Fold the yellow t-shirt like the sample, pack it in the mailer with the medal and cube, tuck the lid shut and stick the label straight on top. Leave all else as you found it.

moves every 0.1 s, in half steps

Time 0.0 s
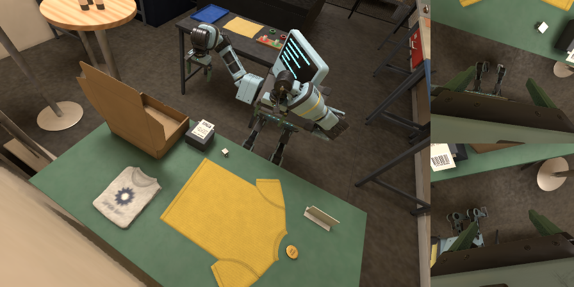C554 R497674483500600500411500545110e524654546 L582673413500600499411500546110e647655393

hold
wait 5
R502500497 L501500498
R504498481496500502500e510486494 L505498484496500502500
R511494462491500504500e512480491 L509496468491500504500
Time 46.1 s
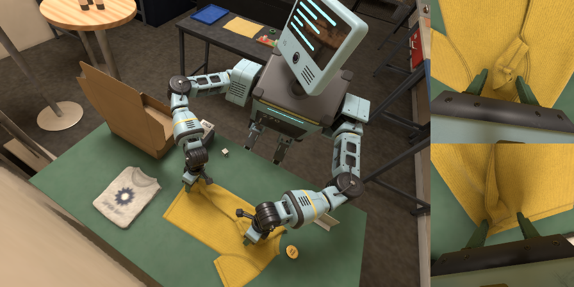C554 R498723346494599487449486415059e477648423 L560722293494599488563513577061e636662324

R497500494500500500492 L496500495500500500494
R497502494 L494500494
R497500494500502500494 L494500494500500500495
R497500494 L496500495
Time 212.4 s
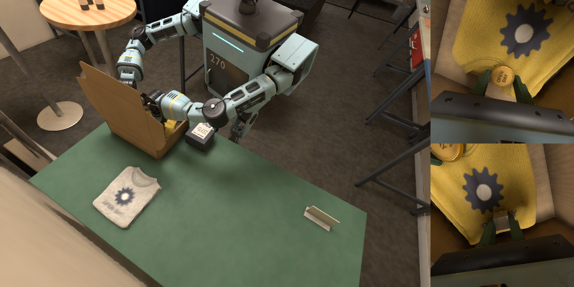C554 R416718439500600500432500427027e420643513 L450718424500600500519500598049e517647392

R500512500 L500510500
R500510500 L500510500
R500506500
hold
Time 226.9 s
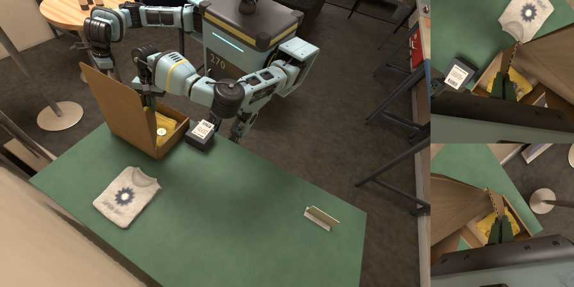C554 R398653428484598487441501581003e414616510 L453654396498598480400500509003e522609371

R499500502500502500540 L501498498498498499540
R500500500500502500540 L501498498498498499540
R503500499500500500533 L500500500500498500533
hold
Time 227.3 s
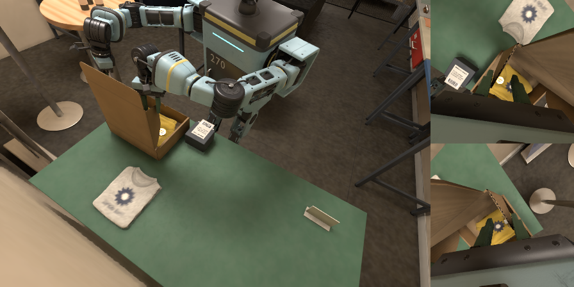C554 R397653428484598487442501581046e414616511 L453654396498598480400500508044e522609371

R500500500
hold
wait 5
R501500498500500500539 L499500502500500500540
hold
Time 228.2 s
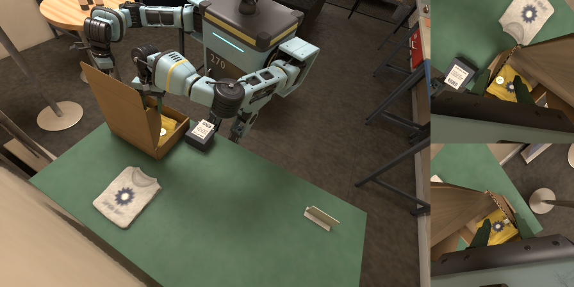C554 R398653429484598487442501581052e414616510 L453654396498598480400500508051e522609371

L500500500
hold
hold
hold
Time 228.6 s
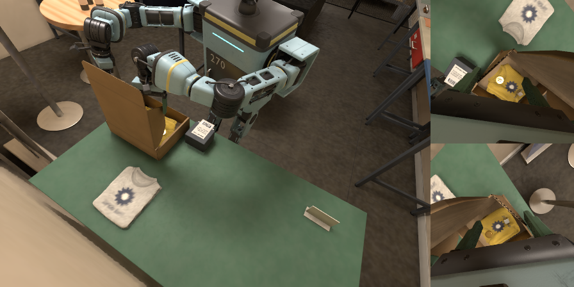C554 R398653428484598487442501581090e414616510 L453654396498598480400500508091e522609371

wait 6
R500500500500504500500
R498500499502506501500 L499500497 B499500500
R496500495 L496500495 B497499500
R496500491 L495500493 B496499500
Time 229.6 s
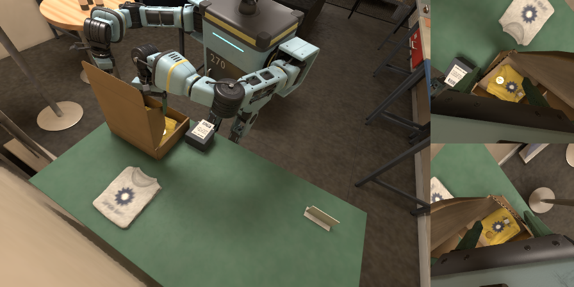C554 R397653428483598488444500583090e414616510 L453654396499598480400500508091e522609372

R494500490 L493500491 B494499499
R492500486 L492500486 B492498499
R491500483 L491500483 B491498499
R490498482 L490500482 B490498500
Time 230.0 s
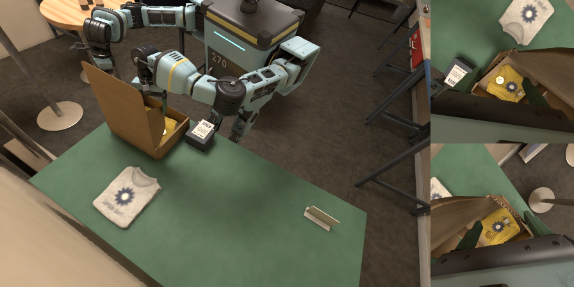C554 R397653428483598488444500583090e416616510 L453654396499598480400500508091e523609375

R488498477 L487500479 B488497499
R487500474 L486500476 B487497499
R485500475 L486500476 B486497499
R484500472499498502500 L485500475 B486497499
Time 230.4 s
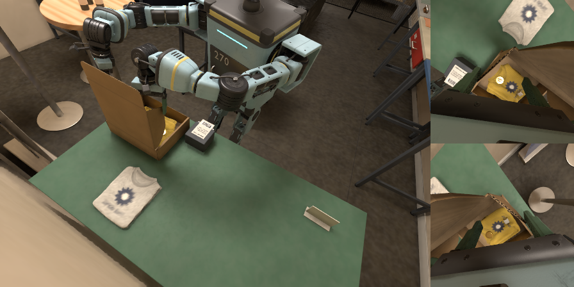C554 R397653428483598489444500583090e420616509 L453654396499598480400500508091e526609380

R485498470 L484500472 B485497499
R483498469 L482500471 B484497499
R484498472 L484500472 B484496499
R484498472 L484498472500498500500 B484496498
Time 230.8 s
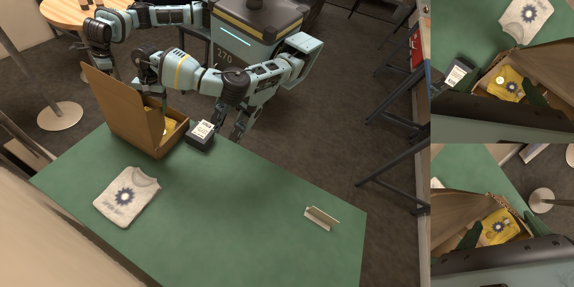C554 R397653428483598488443500582090e425615508 L453654396499598480400500509091e528608388

R482500471 L482498471 B485496498
R483502469 L482500471 B485497499
R483500469 L485500470 B485497499
R484500472 L486500473 B485497499
